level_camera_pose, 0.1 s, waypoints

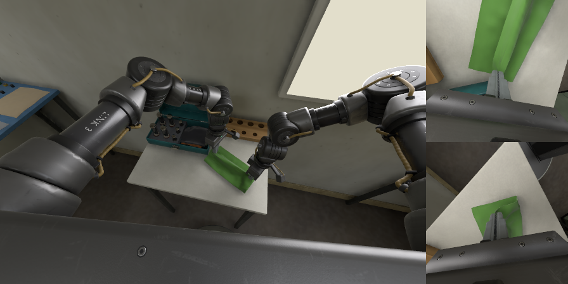R 168 634 265, -13 99 -5, -66 -12 -74, 2. L 11 635 398, -4 99 -13, -57 -12 -81, 1. Base. Head 5 55. Camera 692, 0 82 57, 100 0 0
R542659316487599495434488426002 L503659349496599487443488419001 B500500500 E500500

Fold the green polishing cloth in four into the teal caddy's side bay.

R543664318489599497434490425003 L504664351498599490443490419003 E505500
